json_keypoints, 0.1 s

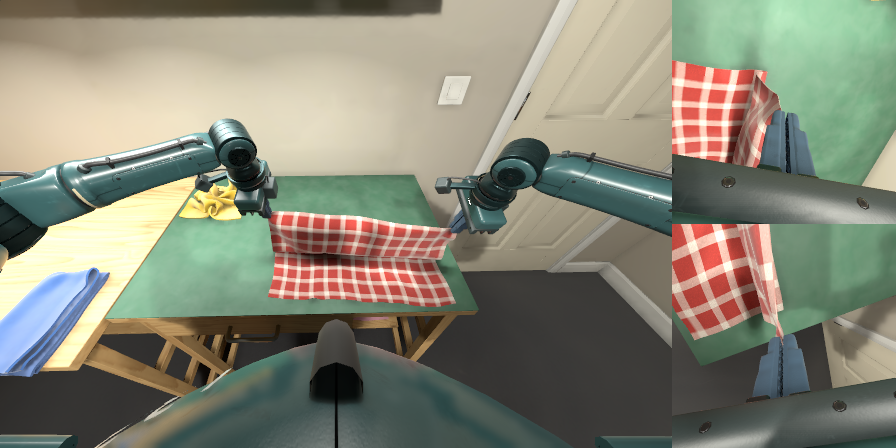R 484 -284 936, 28 0 -96, 96 0 28, 2. L 522 171 948, 27 1 -96, 96 0 27, 1. Base. Head 0 45. Camera 110 0 1320, 71 0 -71, 0 -100 0
{"right": {"points": [450.3, -283.7, 1051.3, 473.5, -283.9, 933.0, 494.5, -284.0, 939.2]}, "left": {"points": [489.7, 169.9, 1063.7, 532.1, 170.6, 950.9, 511.8, 170.7, 945.2]}, "base": [0.0, 0.0, 0.000], "head": [0.001, 0.787]}

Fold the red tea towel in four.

{"right": {"points": [464.7, -283.7, 1053.2, 495.0, -283.9, 936.6, 513.8, -283.9, 943.2]}, "left": {"points": [506.1, 170.9, 1062.6, 553.8, 171.7, 952.1, 534.8, 171.7, 945.7]}, "base": [0.1, 0.0, 0.000], "head": [0.002, 0.786]}
